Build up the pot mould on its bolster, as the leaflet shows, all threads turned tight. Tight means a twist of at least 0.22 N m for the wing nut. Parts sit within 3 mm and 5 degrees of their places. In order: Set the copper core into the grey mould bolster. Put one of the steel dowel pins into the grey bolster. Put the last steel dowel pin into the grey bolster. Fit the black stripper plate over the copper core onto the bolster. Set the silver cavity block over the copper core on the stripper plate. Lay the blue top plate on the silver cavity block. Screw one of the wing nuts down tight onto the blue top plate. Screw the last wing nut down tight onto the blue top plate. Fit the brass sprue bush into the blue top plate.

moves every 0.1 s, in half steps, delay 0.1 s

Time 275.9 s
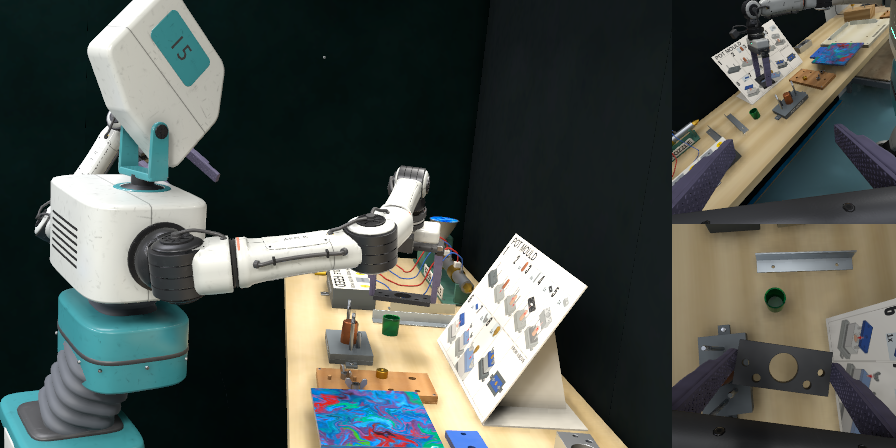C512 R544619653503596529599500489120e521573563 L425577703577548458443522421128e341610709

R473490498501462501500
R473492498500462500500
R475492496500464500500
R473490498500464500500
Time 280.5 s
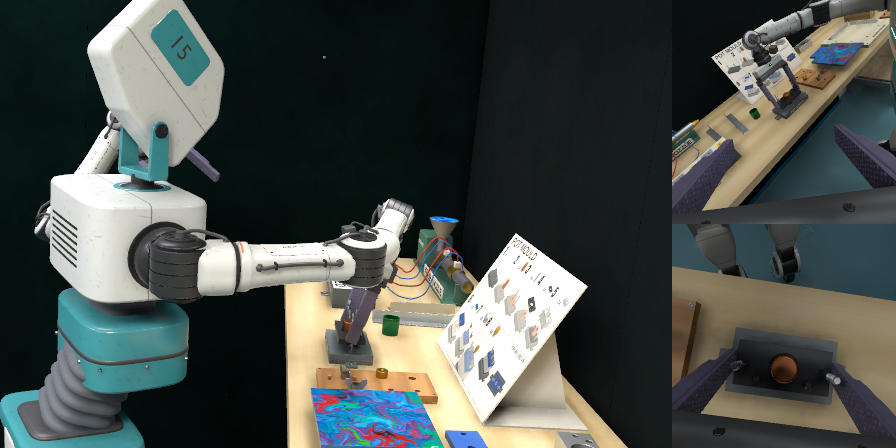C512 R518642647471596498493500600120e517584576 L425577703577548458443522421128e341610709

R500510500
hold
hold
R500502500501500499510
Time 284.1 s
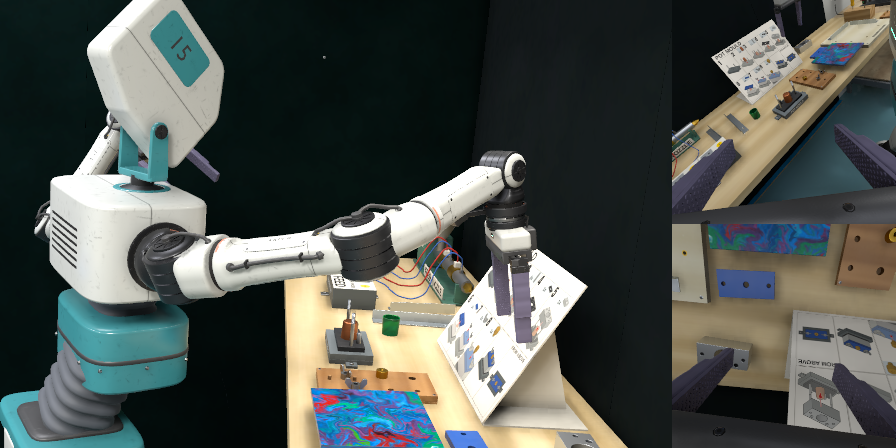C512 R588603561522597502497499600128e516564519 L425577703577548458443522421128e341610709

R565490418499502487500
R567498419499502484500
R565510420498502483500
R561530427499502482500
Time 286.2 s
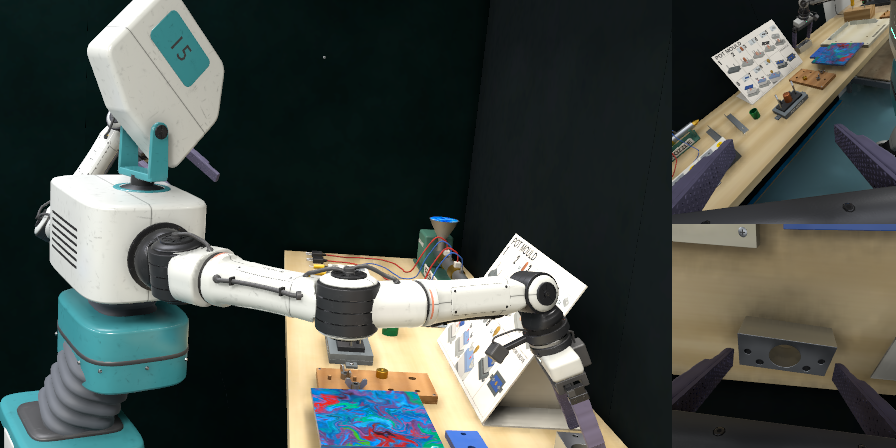C512 R611641532546589500500500600128e511582504 L425577703577548458443522421128e341610709

R500526500
R499514499
R500504500
hold
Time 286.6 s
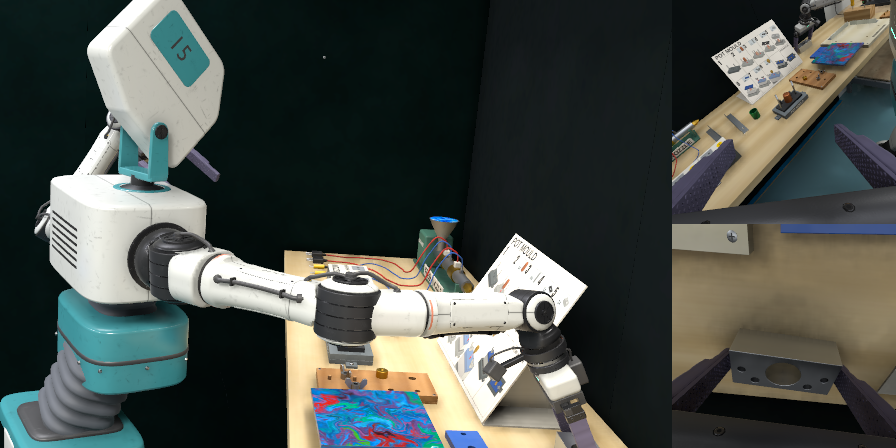C512 R611646532546589500500500600128e511583504 L425577703577548458443522421128e341610709

R500500500500498500460
R500500500500498500460
R500500500500500500460
hold
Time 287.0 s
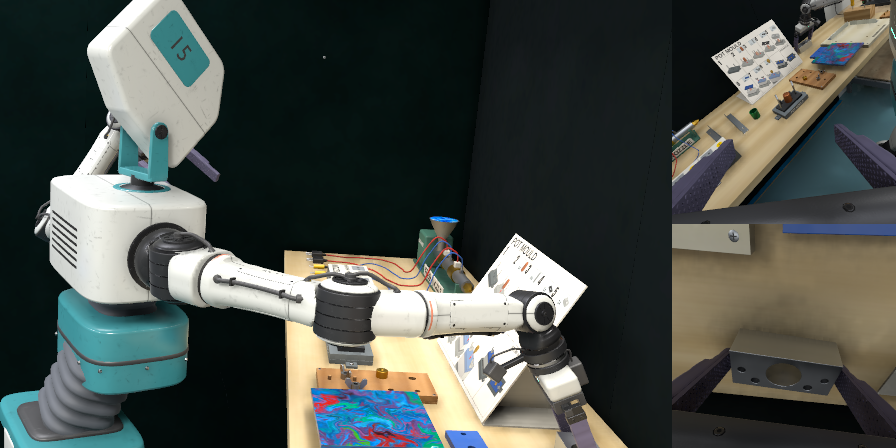C512 R611646532546589500499500600120e511583504 L425577703577548458443522421128e341610709

R500500500500500500460
R500500500500500500490
R500500500500500500490
R500500500500500500490
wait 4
R500484500
R500466500
R500434503
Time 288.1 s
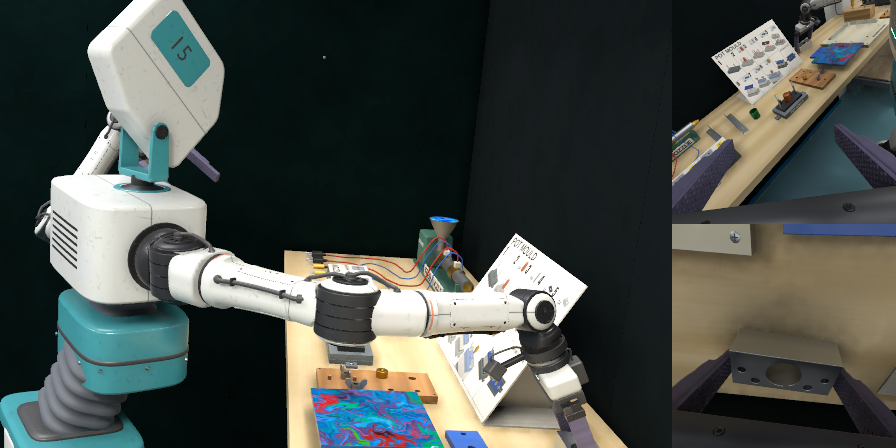C512 R611644532545589500499500600120e511582504 L425577703577548458443522421128e341610709

R496408504
R488394508
R478398512500498500500
R461416523
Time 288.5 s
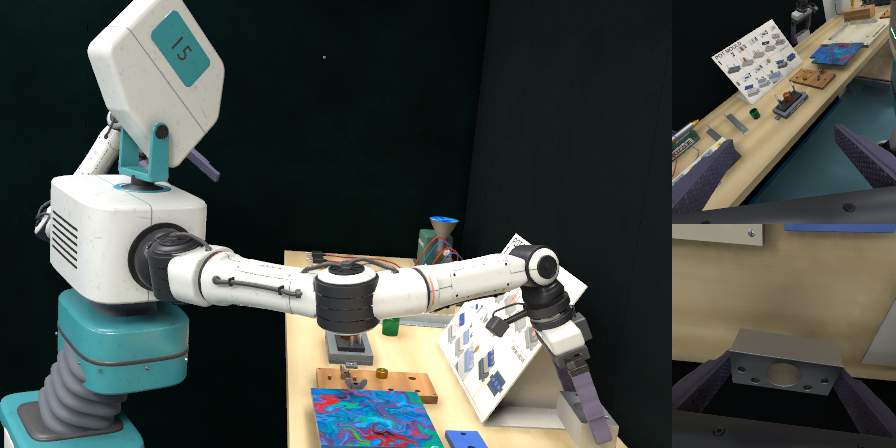C512 R609624533545589500499500600120e511577504 L425577703577548458443522421128e341610709

R445438532e482482478
R429464547
R418484559500498500500
R417494569
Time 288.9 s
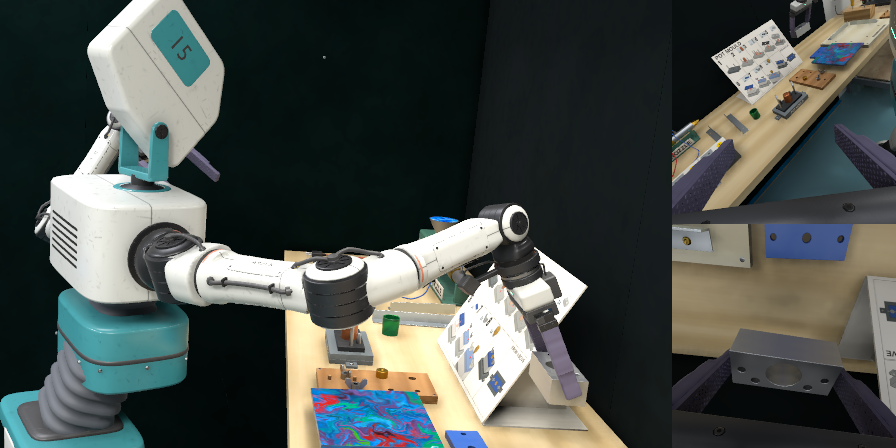C512 R594615543546589500498501600120e507576498 L425577703577548458443522421128e341610709

R421496576501498501500
R427496583
R430494586501498501500
R434494591
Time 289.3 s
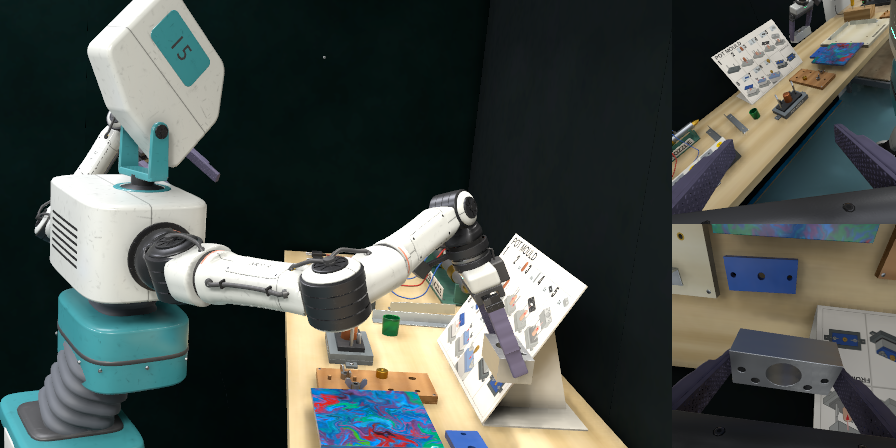C512 R579614560546589501497500600120e507575499 L425577703577548458443522421128e341610709

R436494592e521478535
R437494591500498500500
R438492590
R440494591501498501500
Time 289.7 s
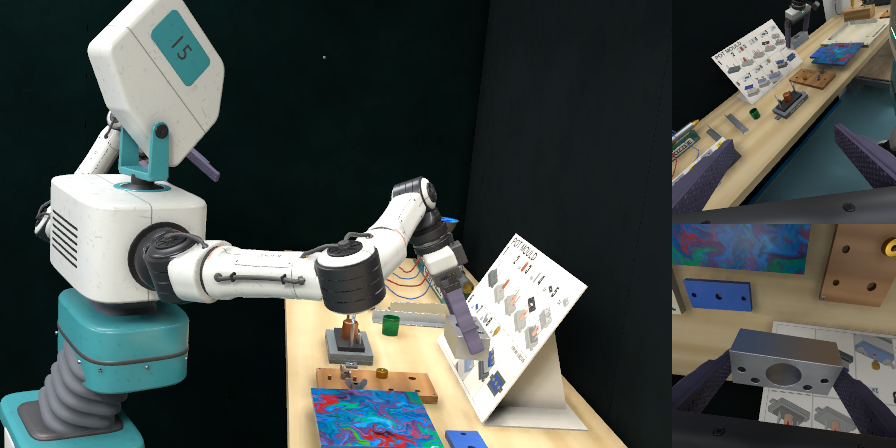C512 R565613580546589501497501600120e513571509 L425577703577548458443522421128e341610709

R440494591
R440492591500498500500e523474569
R440492591e520472574
R438492590500498500500e515472578
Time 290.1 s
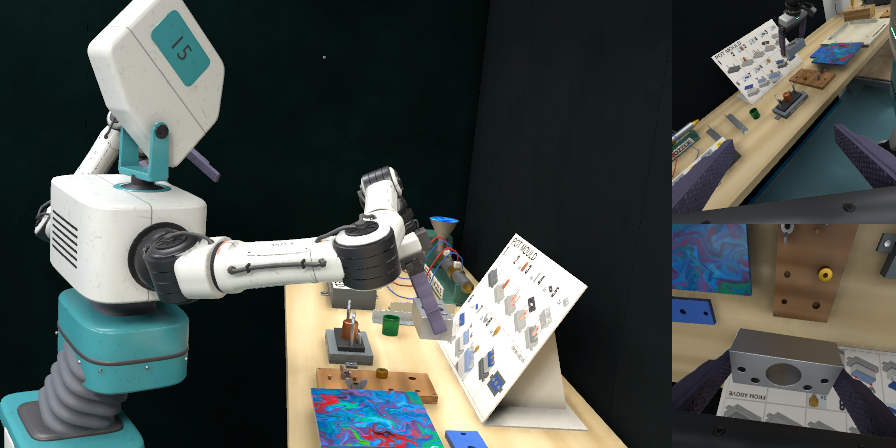C512 R552612600545589501496501600120e518565525 L425577703577548458443522421128e341610709

R440492591
R441492590
R440492588501498499500
R438492590501496499500
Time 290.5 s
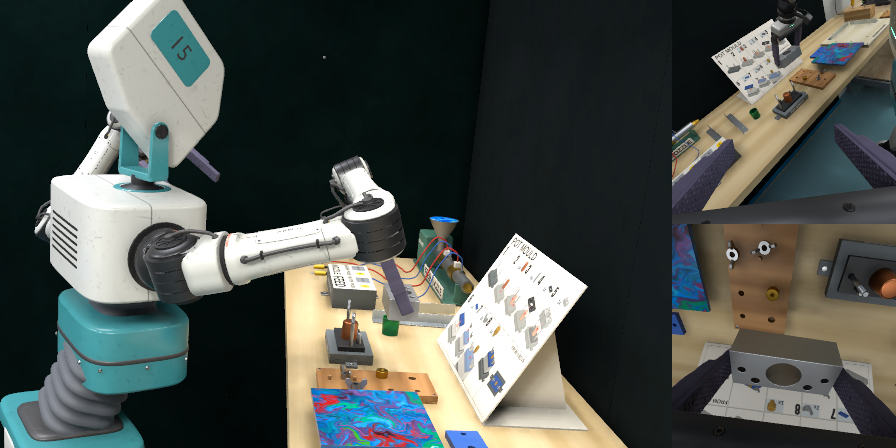C512 R539611619546589502495500600120e520561544 L425577703577548458443522421128e341610709

R440494591
R440498591
R441504587
R450514573
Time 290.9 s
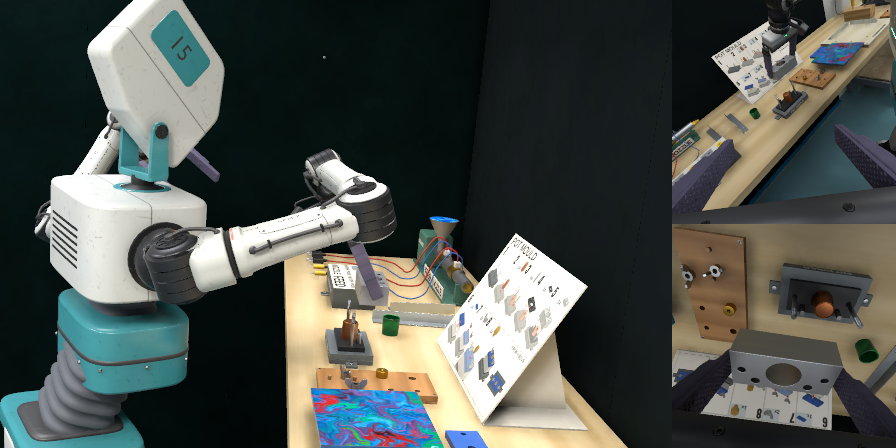C512 R526612639545589502494501600120e516558566 L425577703577548458443522421128e341610709

R462526557501496501500
R479530533
R493528510
R497514500501500499500
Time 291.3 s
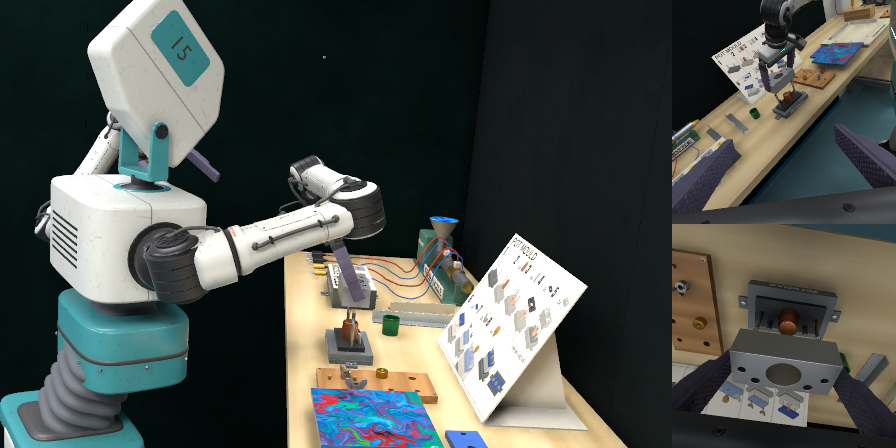C512 R521618647545589503492500600120e514561574 L425577703577548458443522421128e341610709

hold
R500496500
hold
hold
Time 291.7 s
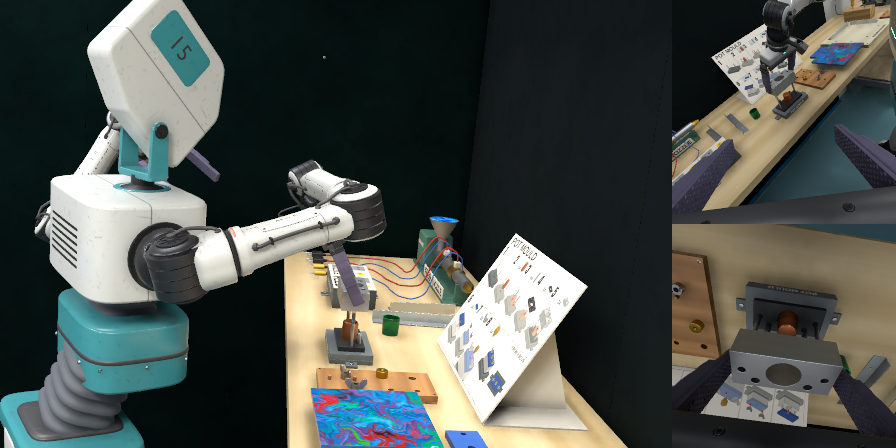C512 R521619647545589504493500600120e515561574 L425577703577548458443522421128e341610709

hold
R499504499
R497512500
R497522500
R497528500
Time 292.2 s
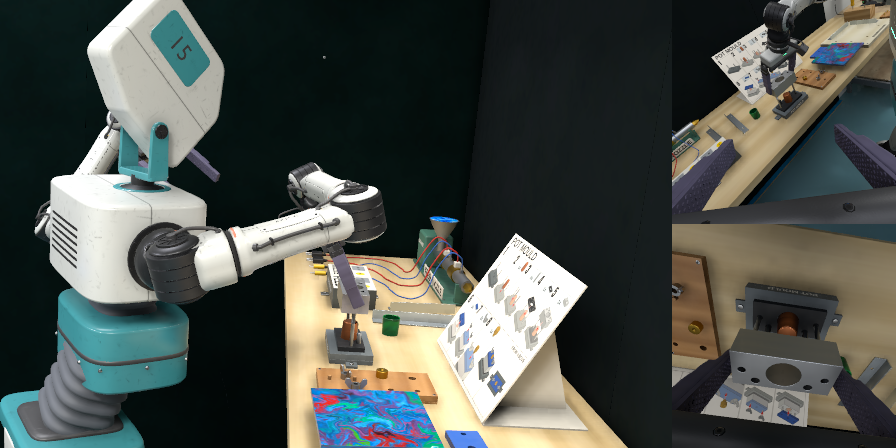C512 R521621647545589504493500600120e515563574 L425577703577548458443522421128e341610709

R499528499
R500520500
R500508500500498500500
hold
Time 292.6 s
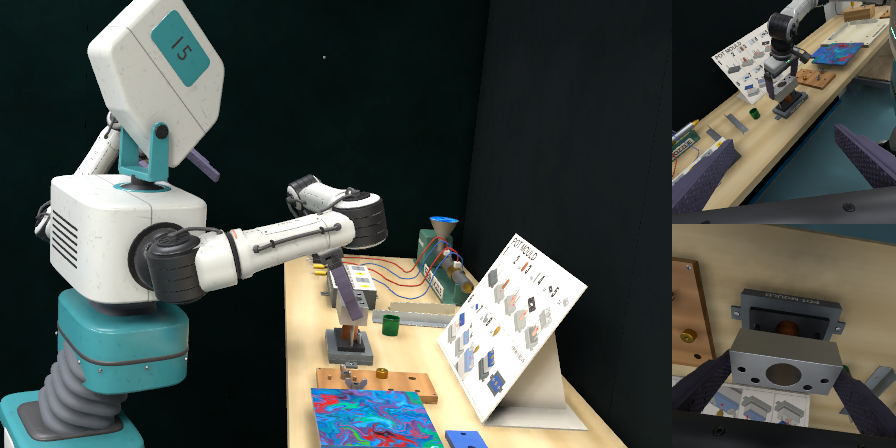C512 R521627647545589504492500600120e516565574 L425577703577548458443522421128e341610709

hold
hold
R497502500
R497508500
R500520500
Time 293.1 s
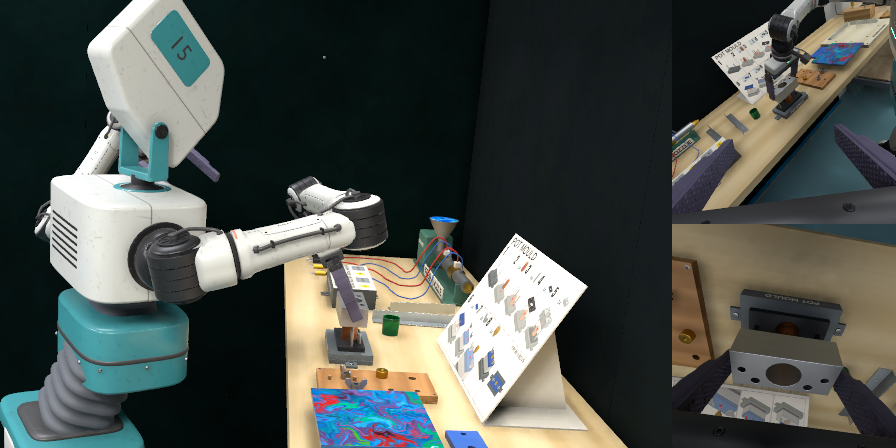C512 R520628647545589504492500600120e516566574 L425577703577548458443522421128e341610709

R500528500
R499532499
R499532499
R499526499
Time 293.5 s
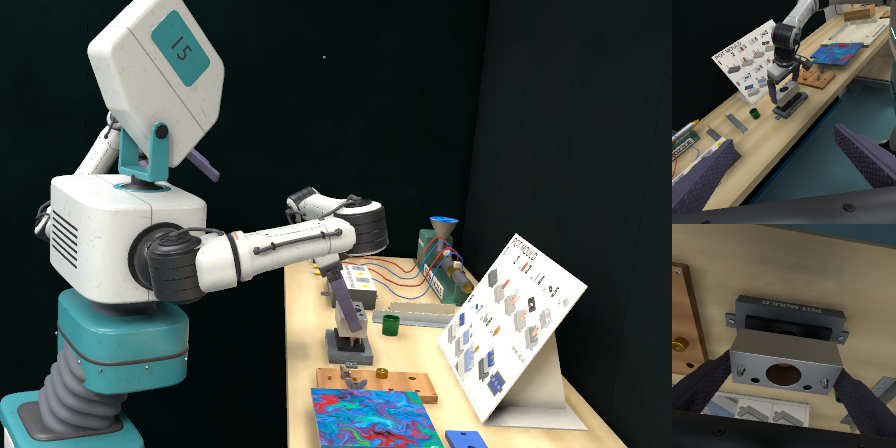C512 R521635647545589504492500600120e517570574 L425577703577548458443522421128e341610709

R497516500
R499506501
hold
hold
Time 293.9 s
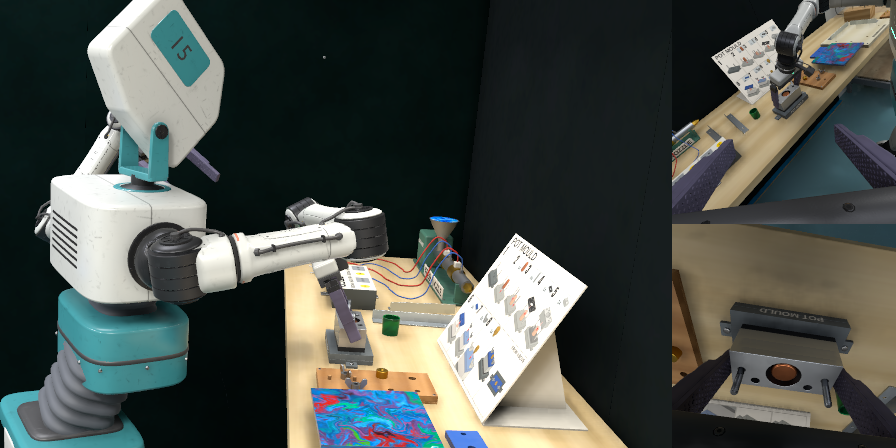C512 R520638647545589504492500600120e517571575 L425577703577548458443522421128e341610709

R499498499
R499502499500500500510
hold
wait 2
R500498500
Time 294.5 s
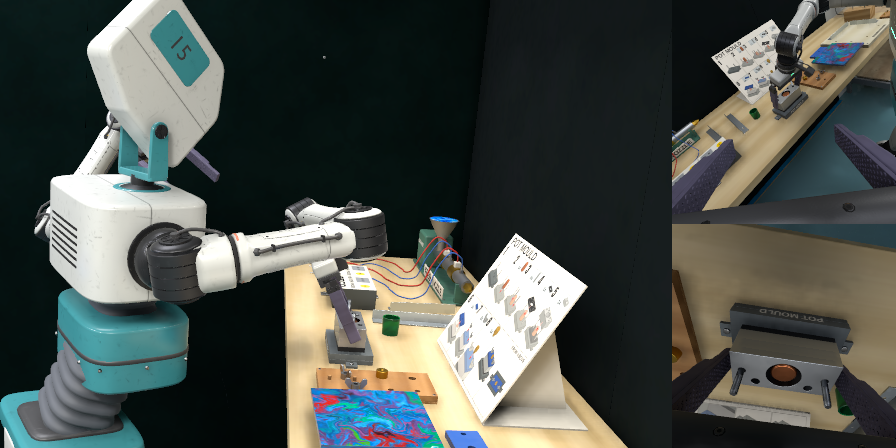C512 R520639647545589504492500600128e517571575 L425577703577548458443522421128e341610709

R500486500
R500468500
R501444499
R501426499
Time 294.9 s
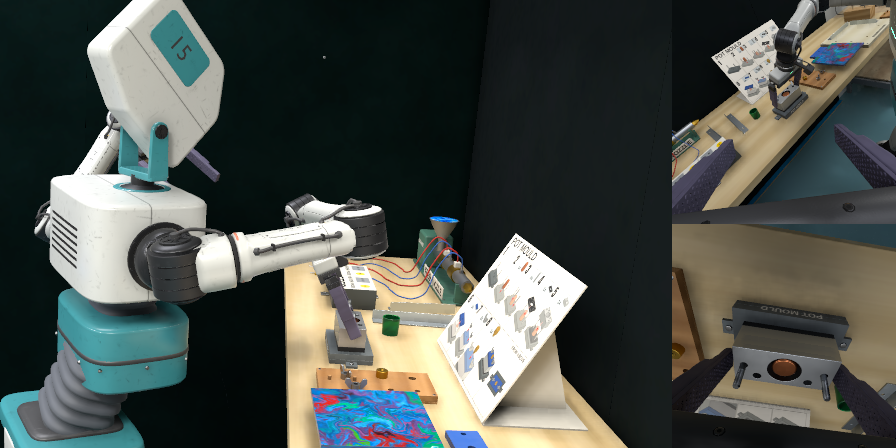C512 R520632647545589504492500600128e516568574 L425577703577548458443522421128e341610709

R503426497
R505436490
R514454465500500503500
R528470439
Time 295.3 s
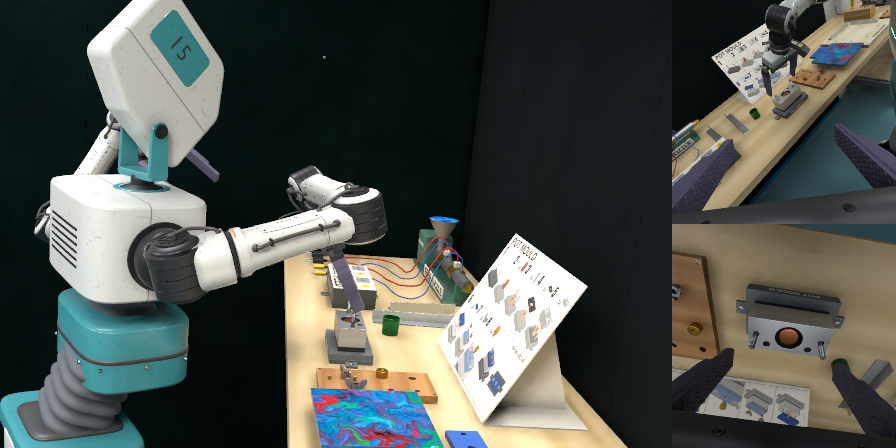C512 R521619645545589504492500600128e516561570 L425577703577548458443522421128e341610709

R539484418500500503500
R542494407500498503500e518500399
R543502403498498504500
R543506403
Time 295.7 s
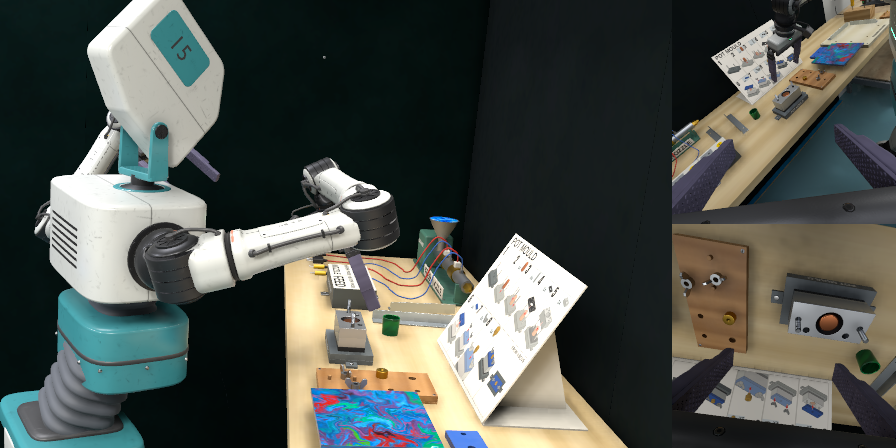C512 R530616627543590505490499600128e520562548 L425577703577548458443522421128e341610709

R543510405498500504500
R543510405
R545508404
R545508404499500501500
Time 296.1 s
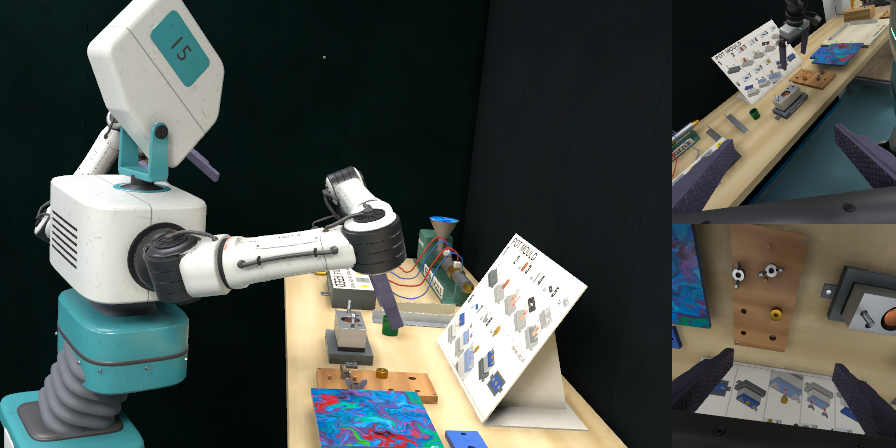C512 R539618606541591505490499599128e519567526 L425577703577548458443522421128e341610709

R542508404498500504500
R542508404498500504500
R545508404e462520421
R545508404499498501500
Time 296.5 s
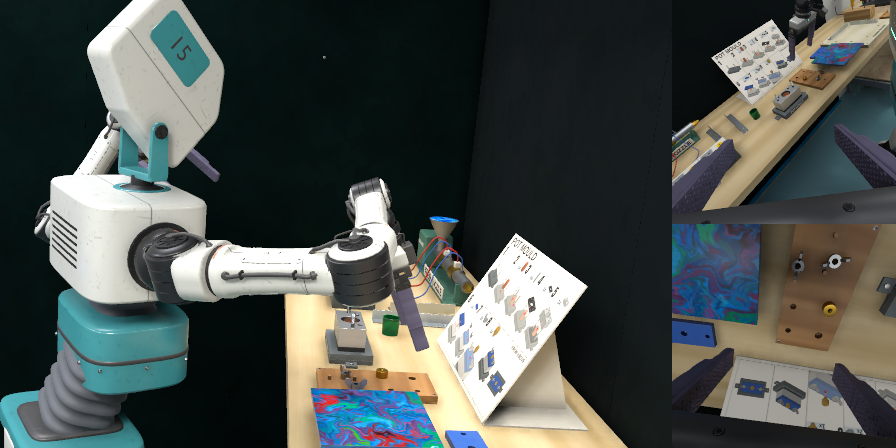C512 R549619585539592505489499599128e512573506 L425577703577548458443522421128e341610709

R543506405497498503500
R542508404498500504500
R543510405
R545512404499500501500
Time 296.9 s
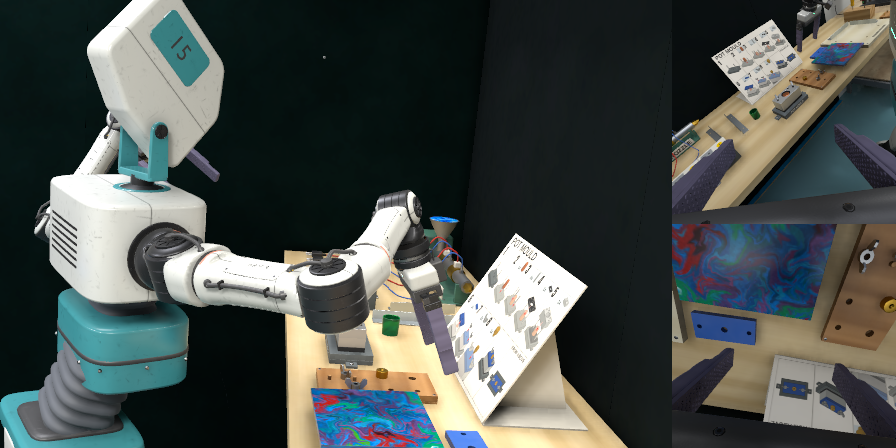C512 R558621564536593505488499599128e502578493 L425577703577548458443522421128e341610709

R543518405499500501500
R537526414499500501500
R528536436499500501500
R519546461499500501500
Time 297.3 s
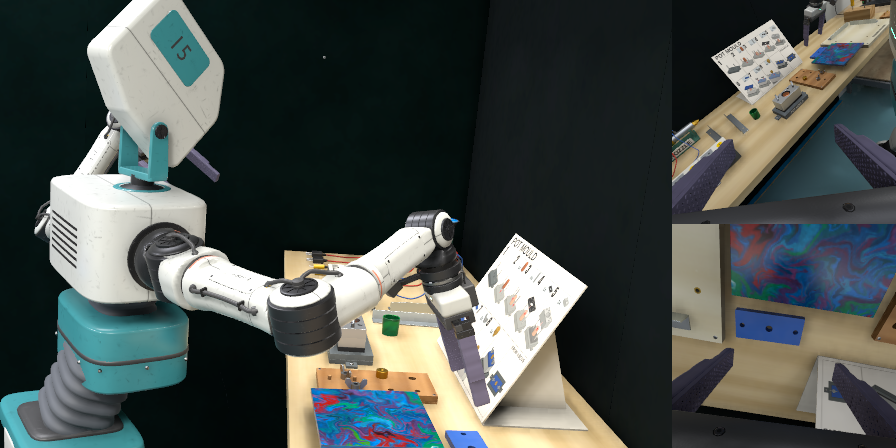C512 R567626544535594505488500599128e495582486 L425577703577548458443522421128e341610709

R509558483499500501500
R502566496
R499556501
R499538501
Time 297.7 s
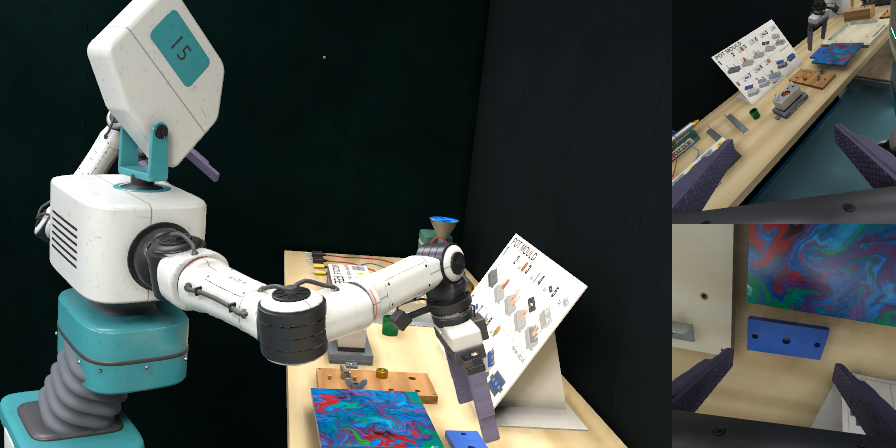C512 R568639541534594504488500599128e493584485 L425577703577548458443522421128e341610709

R500520500
hold
hold
hold
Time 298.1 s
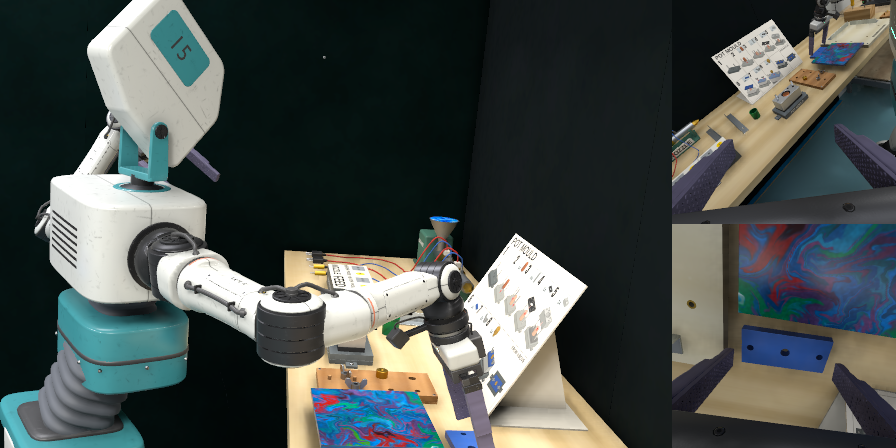C512 R568643541534594504488500599128e493584484 L425577703577548458443522421128e341610709

R500512500
R500526500
R500532500
R499528499
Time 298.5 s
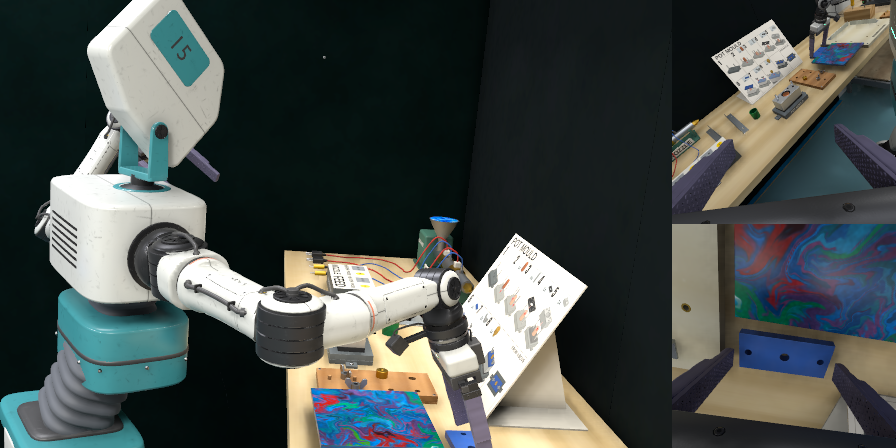C512 R568647541534594504488500599128e493584484 L425577703577548458443522421128e341610709

R500516500
R500504500
hold
R500498500500500500460
R500500500500500500460
R500500500500500500460
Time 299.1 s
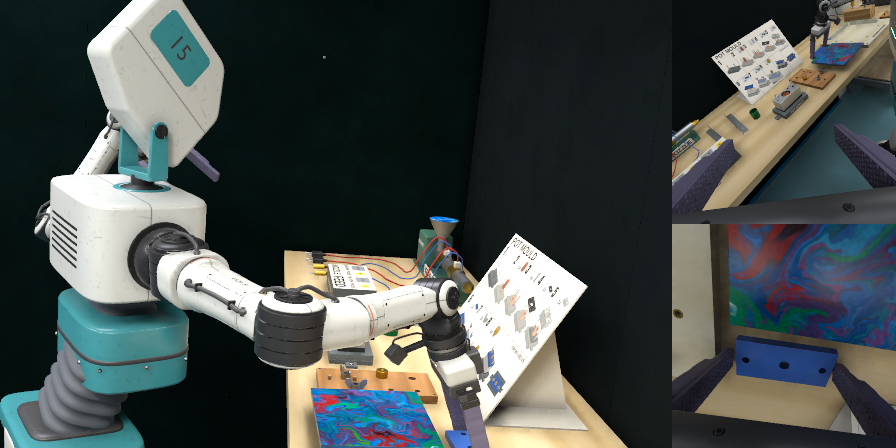C512 R568649541534594504488500599127e493584484 L425577703577548458443522421128e341610709

R500500500500500500460
R500500500500500500490
R500500500500500500490
R500500500500500500490
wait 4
R500486500
R500468500
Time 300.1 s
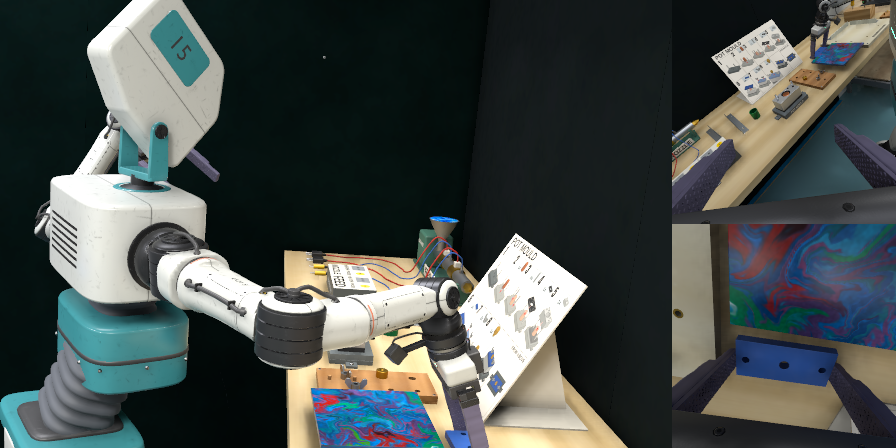C512 R568648541534594504488500599119e493584484 L425577703577548458443522421128e341610709

R500442503
R497422508
R486414529
R477420551
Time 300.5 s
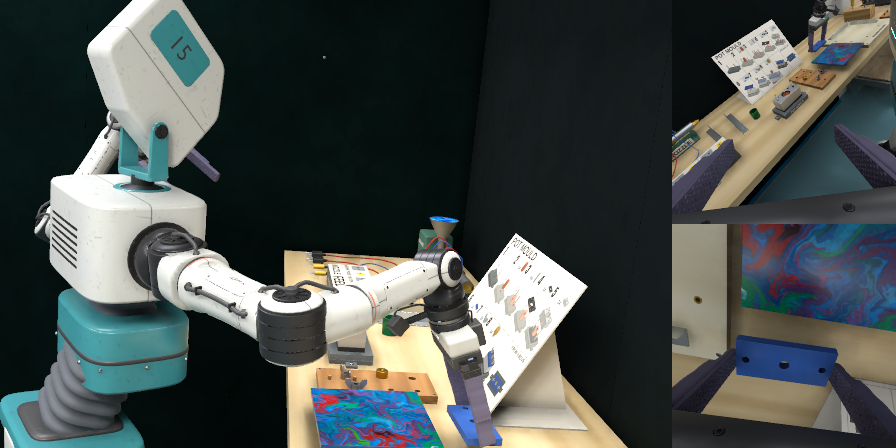C512 R566631545534594504488500599119e495583486 L425577703577548458443522421128e341610709

R468438571500502500500e533478532
R463456583e537474537
R460470592e539472543
R457482595
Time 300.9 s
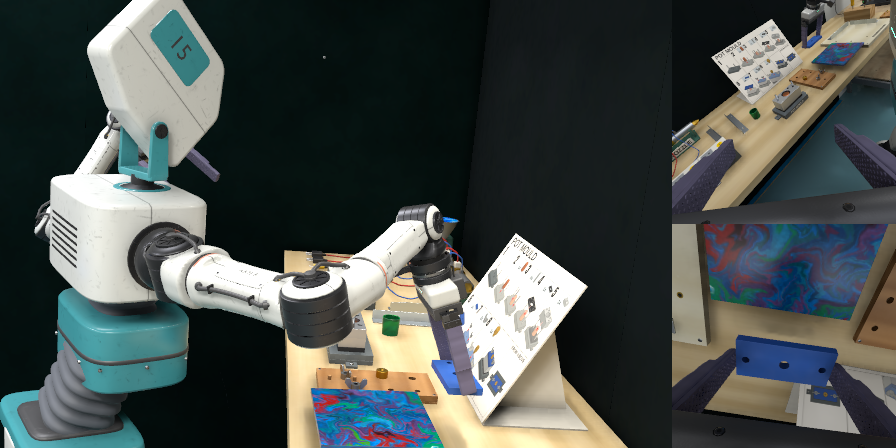C512 R559623561534594504489500599119e503578494 L425577703577548458443522421128e341610709

R455486596
R455490596501502501500
R457488595
R457488595
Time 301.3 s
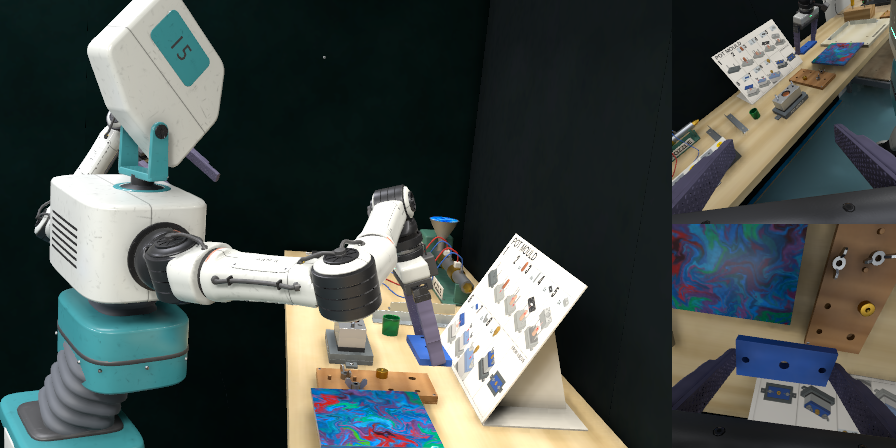C512 R550620582534594503490500600119e512573508 L425577703577548458443522421128e341610709

R455488596e532470579
R457488595e528470583
R457486595501502499500e523474587
R457490595e518474593
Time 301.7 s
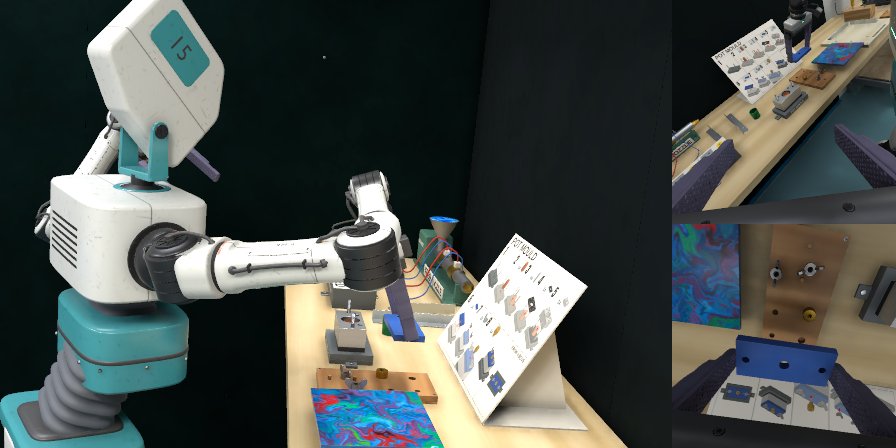C512 R540618603534594503491500600119e519566526 L425577703577548458443522421128e341610709

R457488595e510474594
R457488595e505478596
R455488596e498480598
R455490596501500501500
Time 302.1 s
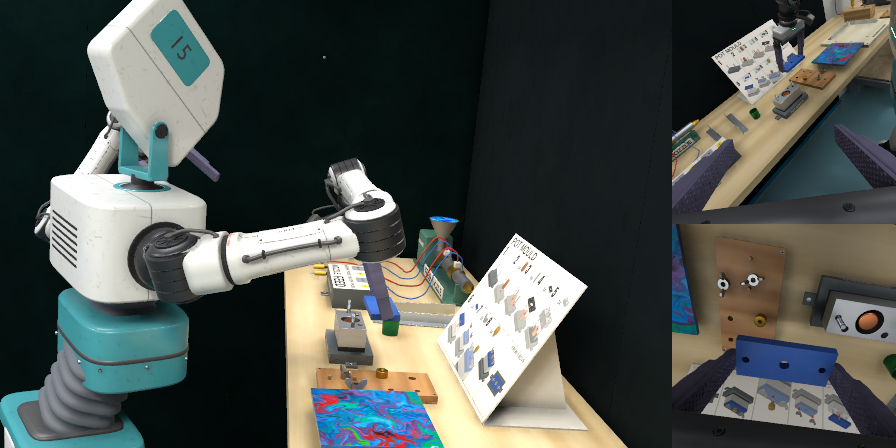C512 R530616624534594503491500600119e520561548 L425577703577548458443522421128e341610709

R457494595
R460500592501502499500
R464512576
R474524557
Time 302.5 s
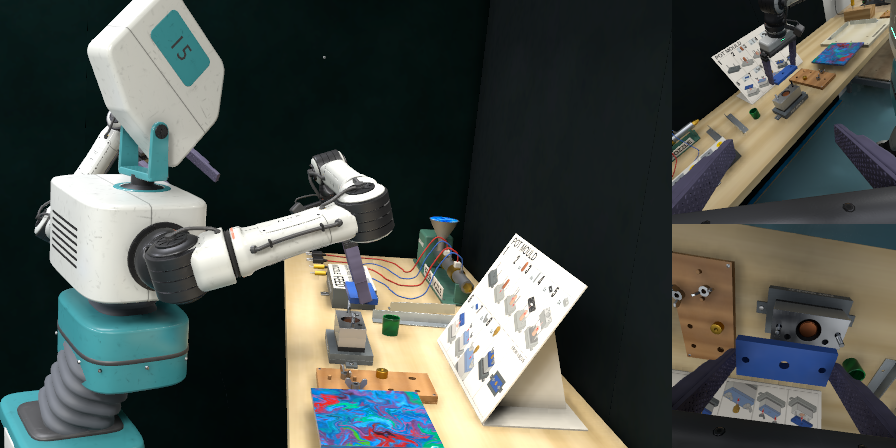C512 R521616643534594502493500600119e516560569 L425577703577548458443522421128e341610709

R486530532
R494528511
R500516500
R501504499
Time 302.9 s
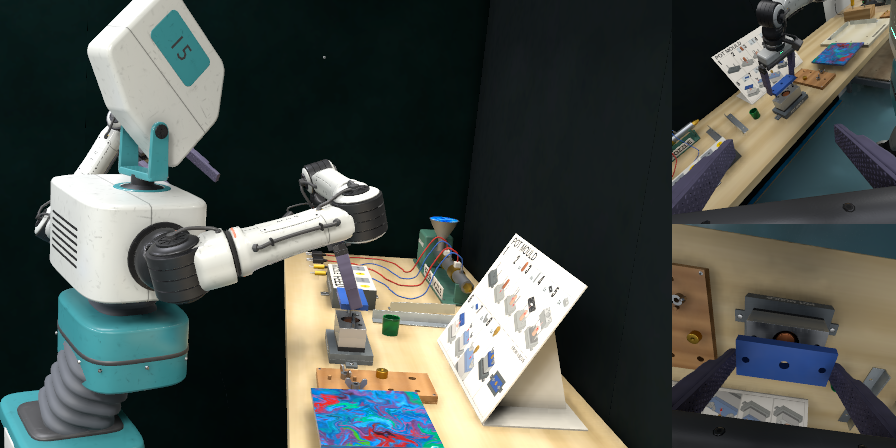C512 R520622647534594503492500600119e515562573 L425577703577548458443522421128e341610709

hold
hold
R500502500
R500508500
R500518500
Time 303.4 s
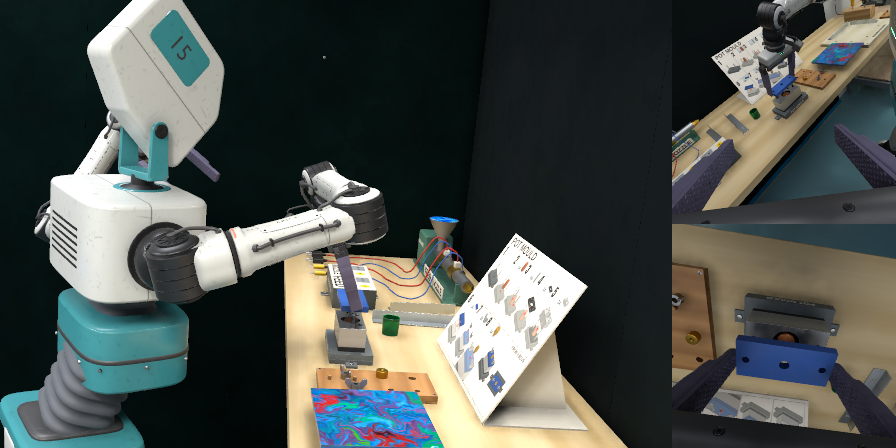C512 R520623647534594503492500600119e516563573 L425577703577548458443522421128e341610709

R500526500
R500528500
R500528500
R499524499
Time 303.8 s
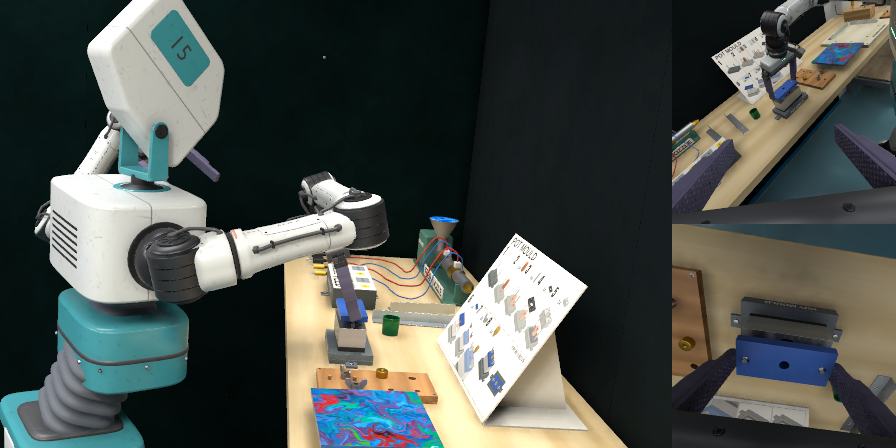C512 R520629647534594503492500600119e516566573 L425577703577548458443522421128e341610709

R499516499
R500506500
hold
hold
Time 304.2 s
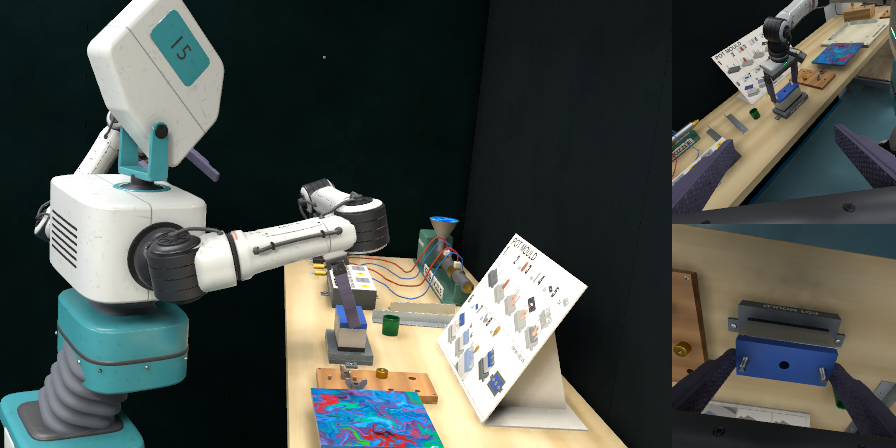C512 R520631647534594503492500600119e517567573 L425577703577548458443522421128e341610709

R500502500500500500510
hold
hold
hold
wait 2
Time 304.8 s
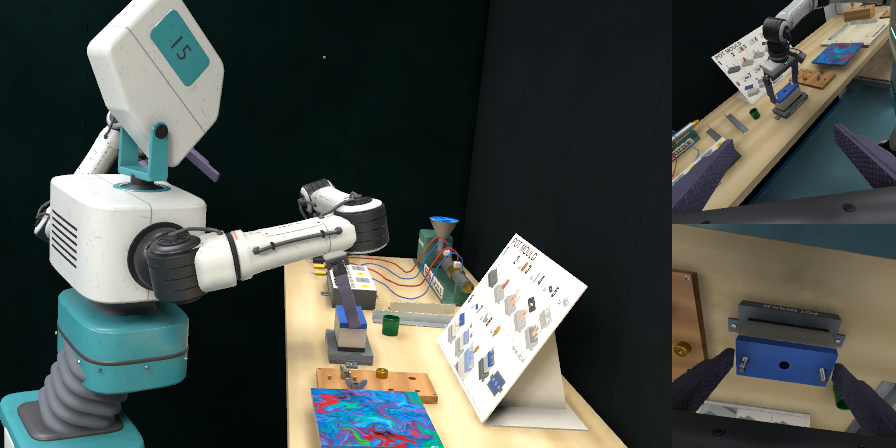C512 R520631647534594502492500600128e517567573 L425577703577548458443522421128e341610709

R500492500
R500476500
R500458500
R499446499500498503500
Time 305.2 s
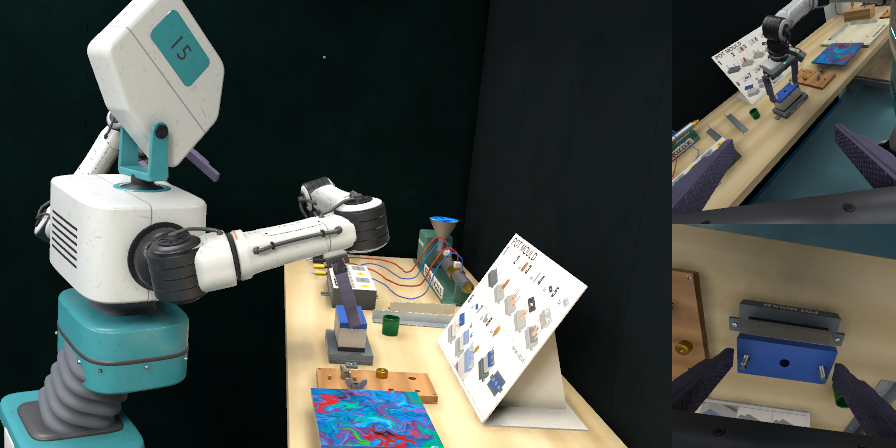C512 R520626647534594503492500600128e516565573 L425577703577548458443522421128e341610709

R499448484500494506460
R499462460500488511460
R496482433498484515460
R495500409497482517500
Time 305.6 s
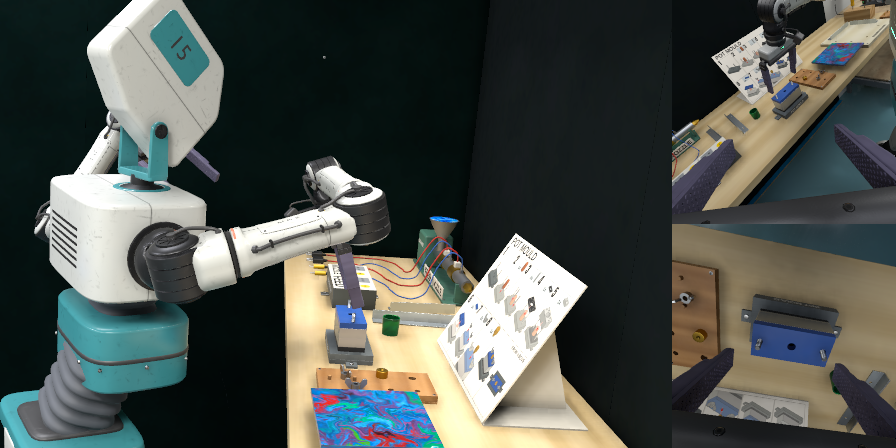C512 R519618641528596505486499599128e518562563 L425577703577548458443522421128e341610709

R493514398495482518500
R493524395494482517460
R494532396494480517464e504522398
R494540399492480518500e498528404
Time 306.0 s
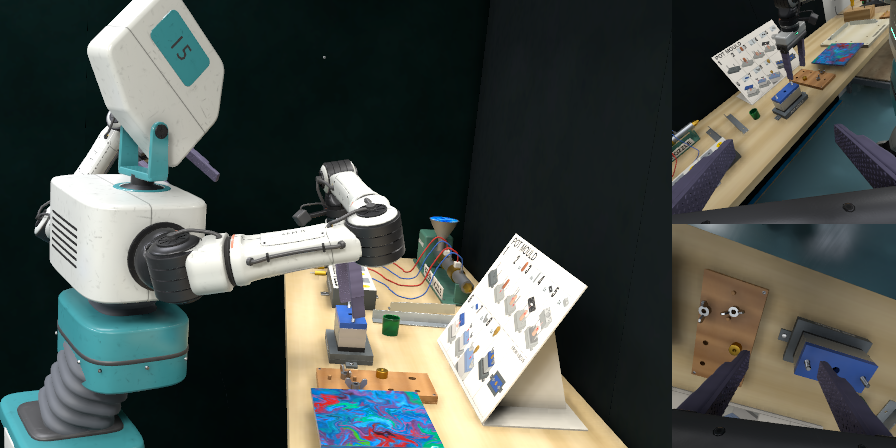C512 R518622619516599505472499596088e521567540 L425577703577548458443522421128e341610709

R495546412492482518500
R496554430492484515500
R496552455492486512500
R497542476494490508500
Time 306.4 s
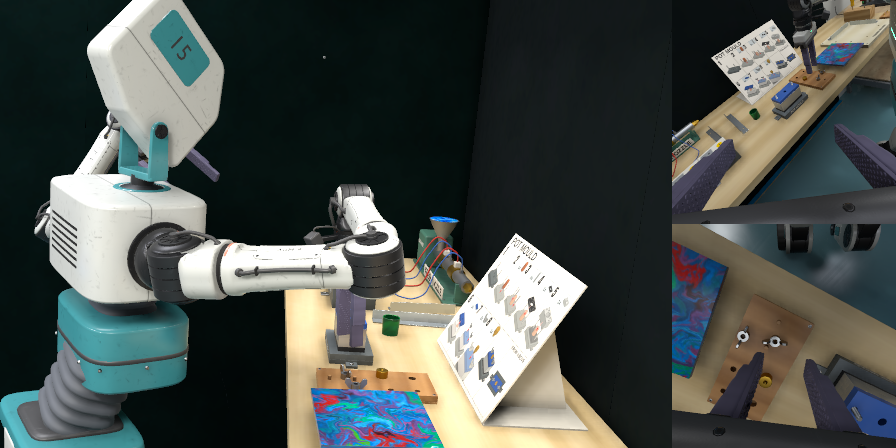C512 R517632602503600502459500591052e520575526 L425577703577548458443522421128e341610709

R498528491497494506500
hold
R500502500
R500500500
